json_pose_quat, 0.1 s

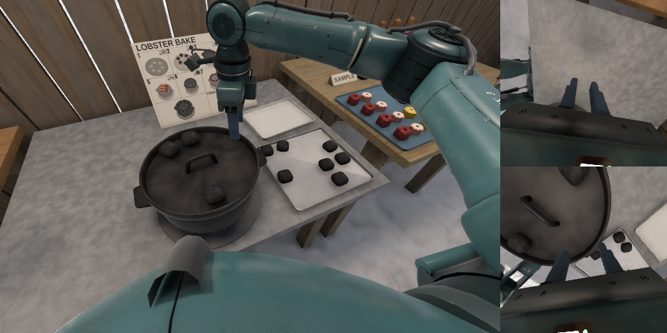R 496 -86 222, 0 0 -100, 94 -35 0, 54. L 413 388 207, 1 0 -100, 98 18 1, 24. Base. Camera 105 -19 527, 64 -16 -75, -25 -97 0
{"right": {"position": [0.496, -0.086, 0.222], "rotation": [0.001, 0.821, 0.570, -0.002], "gripper": 0.054}, "left": {"position": [0.413, 0.388, 0.207], "rotation": [0.004, 0.641, 0.768, 0.002], "gripper": 0.024}, "base": [0.000, 0.000, 0.000]}

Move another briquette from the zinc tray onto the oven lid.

{"right": {"position": [0.487, -0.141, 0.210], "rotation": [0.001, 0.788, 0.616, -0.002], "gripper": 0.057}, "left": {"position": [0.412, 0.387, 0.208], "rotation": [0.004, 0.640, 0.768, 0.002]}}
